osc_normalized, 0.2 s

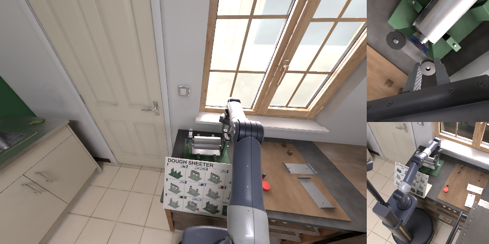R 711 -71 207, 0 0 -100, 47 88 0, 27. Base. Camera 28 162 798, 78 8 -61, 10 -99 0

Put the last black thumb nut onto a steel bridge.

[0.006, 0.000, 0.000, 0.001, 0.004, -0.639, 0.67, 0.000, 0.000, 0.000]
